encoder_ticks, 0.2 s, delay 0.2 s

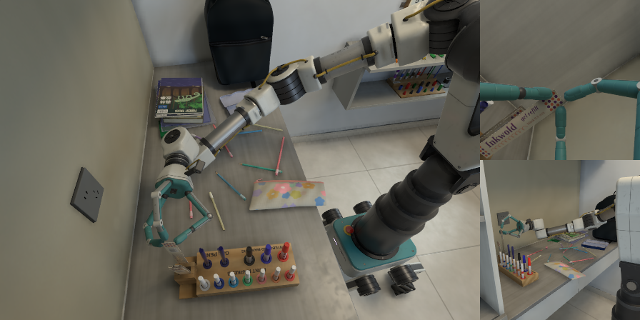R joints 61 24 -72 53 -12 56 136, 740 76 229, 16 99 6, 90 -17 40, 19, tips 0 -18 167, 12 7 166, -14 9 167. Torso joints 308. Base. Camera 622 250 697, -12 -60 -79, -97 23 -3
2744,2320,1234,2647,1911,2685,3592,19,0,-18,167,12,7,166,-14,9,167,308,0,0,2048

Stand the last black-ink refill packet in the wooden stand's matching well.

2740,2311,1237,2649,1916,2672,3596,16,0,-16,166,11,6,166,-12,6,166,308,0,0,2048
